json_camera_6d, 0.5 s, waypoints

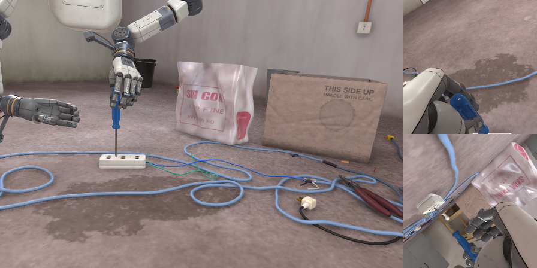R -393 -35 807, 83 17 -53, 52 9 85, 50, tips 15 14 124, 21 79 125, 4 79 125, -12 80 122, -27 82 109. L -240 -85 785, -23 97 4, -54 -16 83, 10, tips 16 -34 123, 21 -57 126, 4 -61 124, -13 -52 122, -28 -55 109. Camera 329, 7 -96 -26
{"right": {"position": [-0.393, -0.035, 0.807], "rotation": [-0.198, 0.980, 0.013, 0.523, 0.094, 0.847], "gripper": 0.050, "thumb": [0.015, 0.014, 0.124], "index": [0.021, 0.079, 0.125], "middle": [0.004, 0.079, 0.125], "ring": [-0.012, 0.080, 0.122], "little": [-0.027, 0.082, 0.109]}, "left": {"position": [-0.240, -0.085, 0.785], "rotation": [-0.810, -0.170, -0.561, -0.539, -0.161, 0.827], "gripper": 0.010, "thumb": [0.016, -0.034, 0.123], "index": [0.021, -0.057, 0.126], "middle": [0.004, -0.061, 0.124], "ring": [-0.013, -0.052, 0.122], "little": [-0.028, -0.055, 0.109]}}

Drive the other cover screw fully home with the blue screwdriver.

{"right": {"position": [-0.393, -0.035, 0.807], "rotation": [-0.198, 0.980, 0.016, 0.525, 0.092, 0.846], "gripper": 0.050, "thumb": [0.015, 0.014, 0.125], "index": [0.021, 0.079, 0.125], "middle": [0.004, 0.080, 0.125], "ring": [-0.012, 0.080, 0.122], "little": [-0.027, 0.082, 0.109]}, "left": {"position": [-0.242, -0.084, 0.789], "rotation": [-0.839, -0.426, 0.337, 0.421, -0.116, 0.900], "gripper": 0.001, "thumb": [0.017, -0.063, 0.110], "index": [0.020, -0.043, 0.120], "middle": [0.005, -0.045, 0.117], "ring": [-0.013, -0.052, 0.122], "little": [-0.028, -0.056, 0.109]}}
